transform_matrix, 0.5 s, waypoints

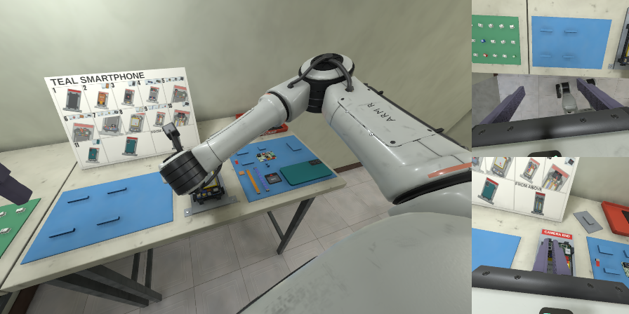R 540 -98 48, 76 -18 -62, -18 -98 7, 10. L 418 248 208, 0 0 -100, 0 -100 0, 128. Head -28 42. Camera 143 -40 406, 65 -35 -67, -48 -88 0
right matrix: 0.624 -0.178 0.761 0.540 -0.055 -0.981 -0.184 -0.098 0.780 0.073 -0.622 0.048; gripper: 0.010
left matrix: 1.000 0.002 0.001 0.418 0.002 -1.000 0.000 0.248 0.001 0.000 -1.000 0.208; gripper: 0.128
head: -0.497 0.733

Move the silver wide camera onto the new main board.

right matrix: 0.594 -0.185 0.783 0.537 -0.030 -0.978 -0.208 -0.093 0.804 0.100 -0.587 0.043; gripper: 0.005
left matrix: 1.000 0.001 0.001 0.418 0.001 -1.000 0.000 0.249 0.001 0.000 -1.000 0.208
